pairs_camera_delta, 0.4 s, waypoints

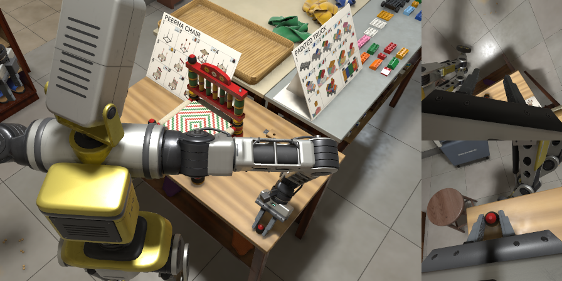R 165 292 1249, -43 85 30, -75 -52 41, 30. L -611 -157 1170, 0 62 79, 1 -79 62, 54. Base. Camera 1899, 0 -62 -78

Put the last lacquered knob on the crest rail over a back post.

R: position x=+0 y=-9 z=-8 rotation rx=+0.0 ry=+0.3 rz=+0.4 grip=-9 | base forward=+0 left=+0 turn_left=+0.0
